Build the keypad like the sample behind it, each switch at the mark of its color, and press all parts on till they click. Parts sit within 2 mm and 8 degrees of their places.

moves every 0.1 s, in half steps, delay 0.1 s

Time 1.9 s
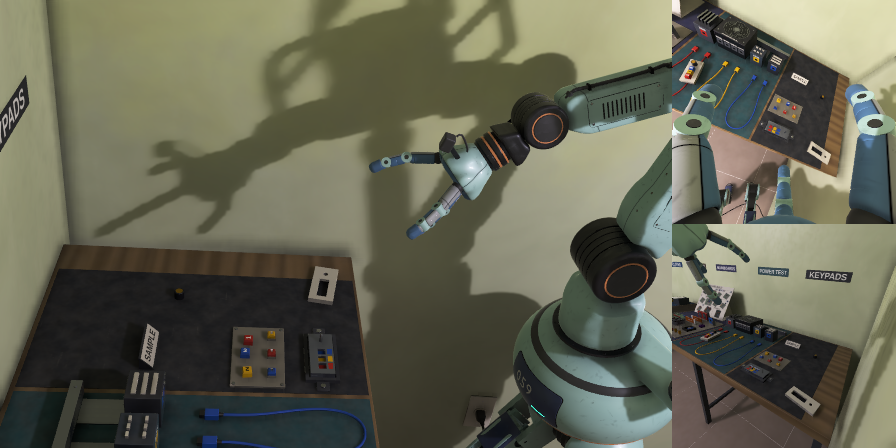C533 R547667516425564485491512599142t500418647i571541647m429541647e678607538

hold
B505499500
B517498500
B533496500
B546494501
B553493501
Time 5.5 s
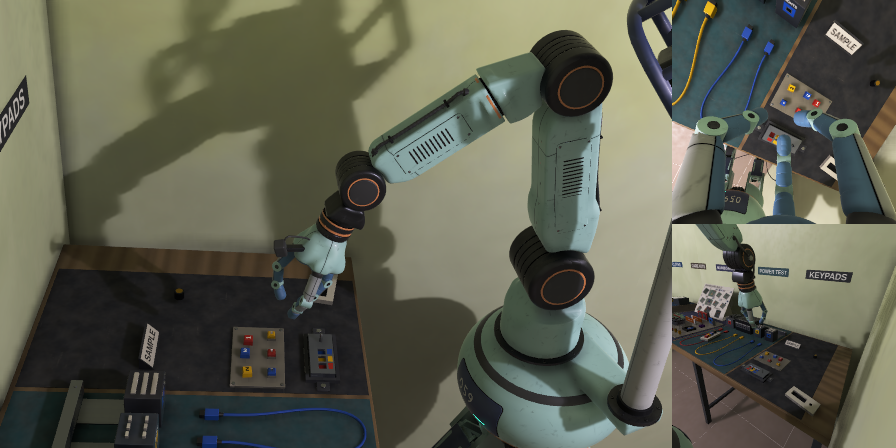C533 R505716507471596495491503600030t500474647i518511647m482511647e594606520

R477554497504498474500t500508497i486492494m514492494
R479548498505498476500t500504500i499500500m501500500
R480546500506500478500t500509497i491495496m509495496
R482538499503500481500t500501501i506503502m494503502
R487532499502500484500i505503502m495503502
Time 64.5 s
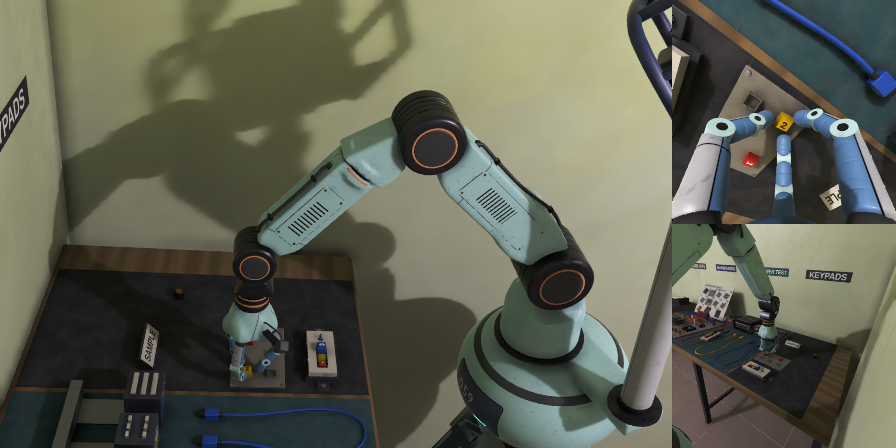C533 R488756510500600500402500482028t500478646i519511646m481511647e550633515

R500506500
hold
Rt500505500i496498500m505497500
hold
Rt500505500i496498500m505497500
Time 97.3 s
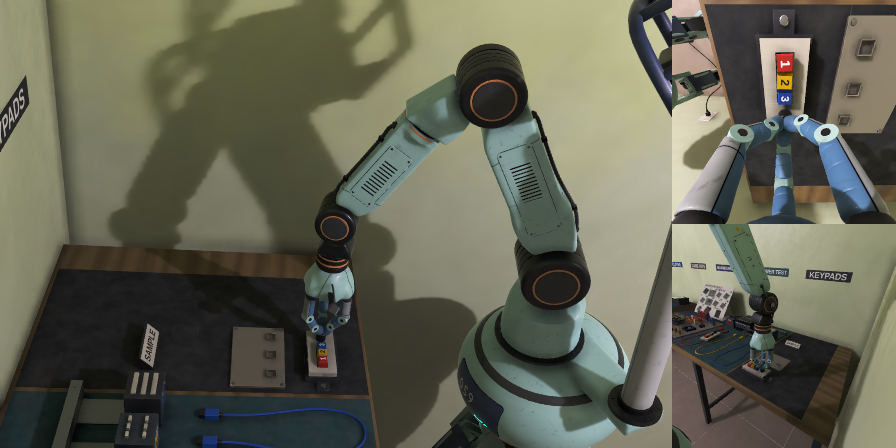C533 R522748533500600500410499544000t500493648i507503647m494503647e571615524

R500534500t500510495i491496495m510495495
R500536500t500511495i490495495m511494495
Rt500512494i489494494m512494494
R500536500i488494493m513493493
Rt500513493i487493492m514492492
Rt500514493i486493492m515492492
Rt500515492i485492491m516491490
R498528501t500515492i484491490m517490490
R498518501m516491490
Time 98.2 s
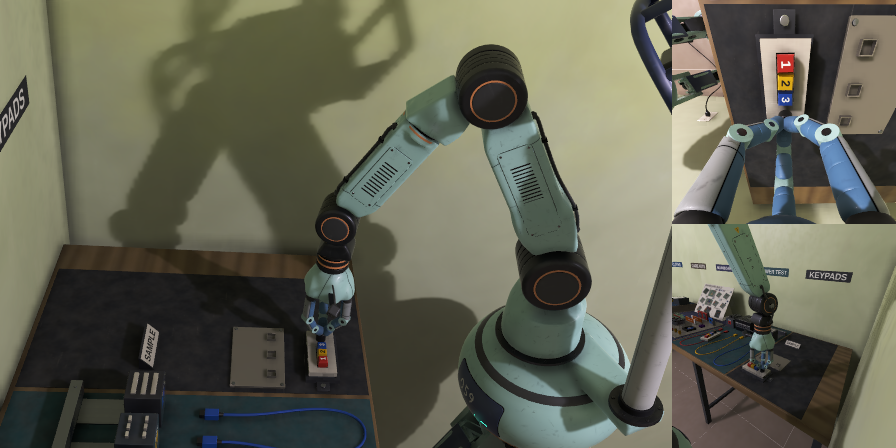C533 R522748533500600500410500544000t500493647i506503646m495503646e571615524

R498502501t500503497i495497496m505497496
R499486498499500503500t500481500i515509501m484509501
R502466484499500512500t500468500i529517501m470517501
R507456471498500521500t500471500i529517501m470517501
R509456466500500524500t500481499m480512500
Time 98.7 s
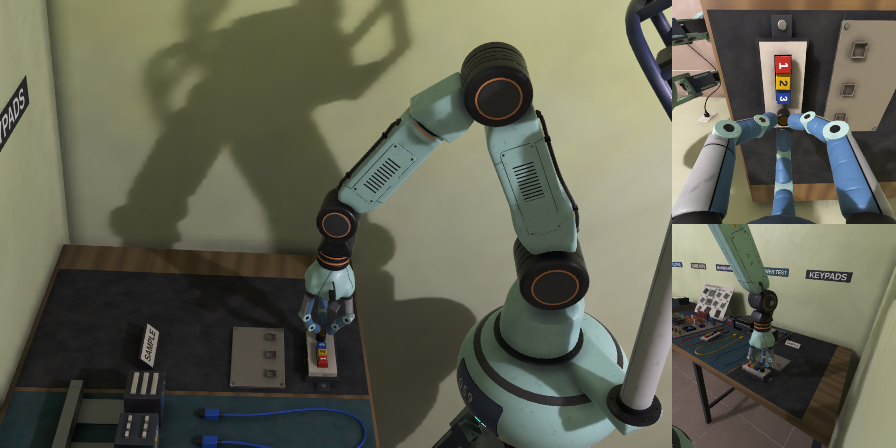C533 R522744531494600500410495544041t500470647i524513647m476513647e580611523

R505460467500500524500
R503468472500498520500m497502500
R504474479498500516500i501501500
R504482483499500512500
R501488488499500507500
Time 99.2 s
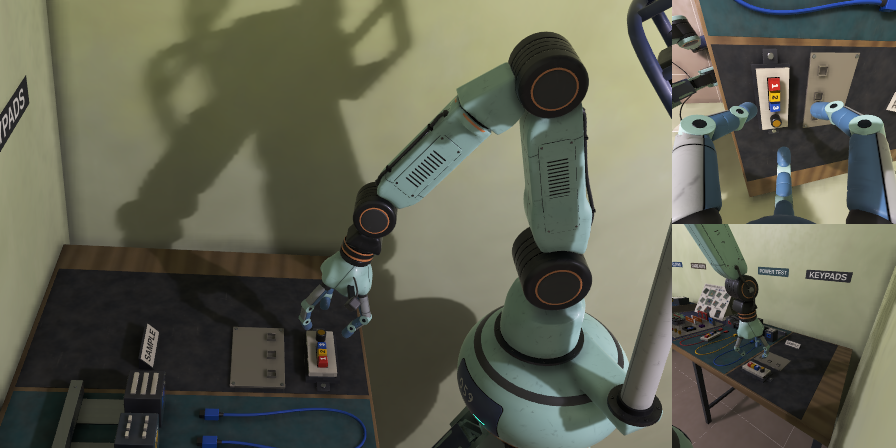C533 R523734523474597499413477544069t500457646i537521646m463521647e594606521

R499492494
R501496497501500502500t500495500i505503500m495503500
hold
hold
hold
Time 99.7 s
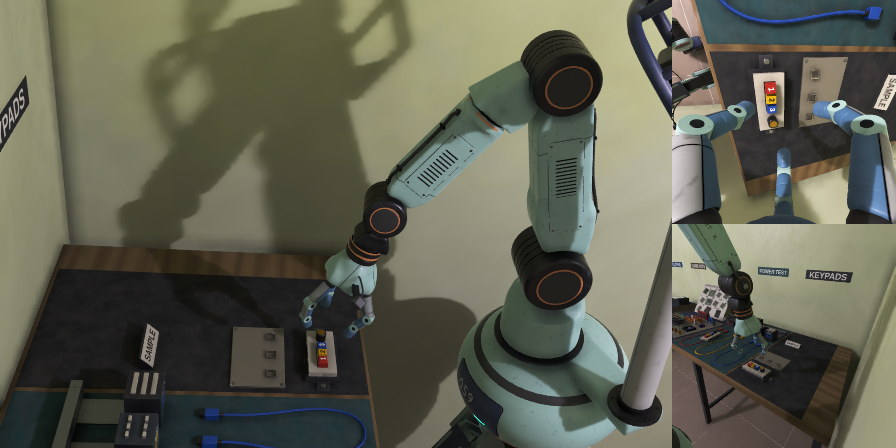C533 R523733522472596499413475543078t500453646i541523646m459524647e596606521

hold
hold
hold
hold
hold
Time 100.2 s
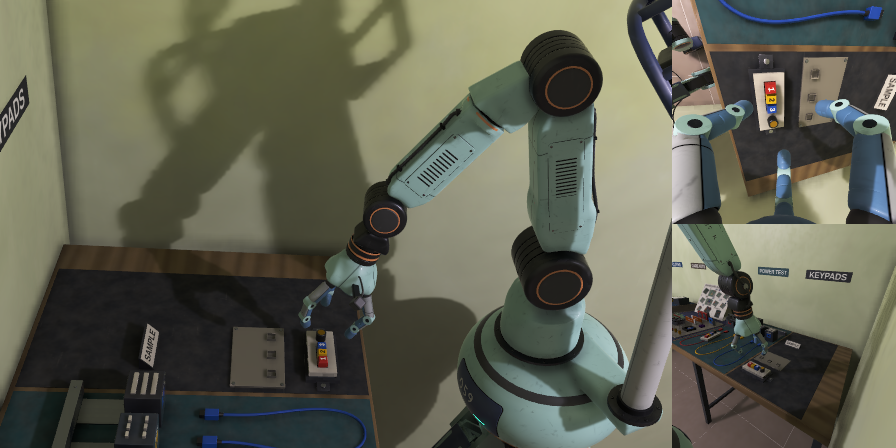C533 R523733522472596499413475543080t500452646i542524646m458524647e595606521

hold
hold
hold
hold
hold
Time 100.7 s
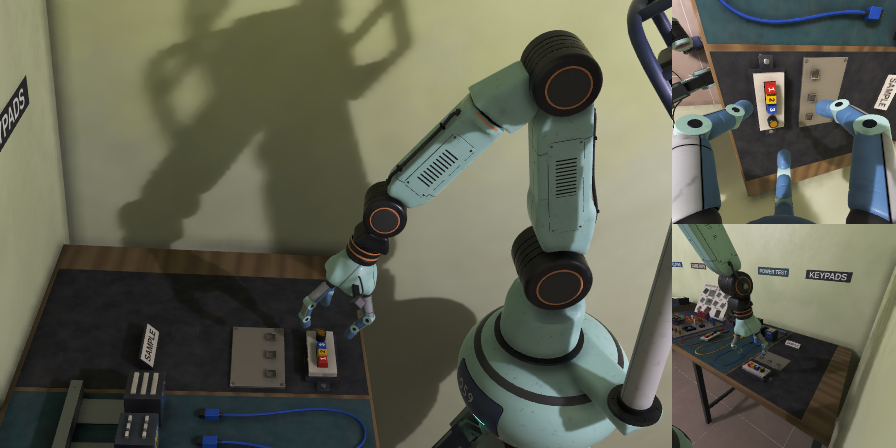C533 R523733522472596499413475543080t500452646i542524646m458524647e595606521

done
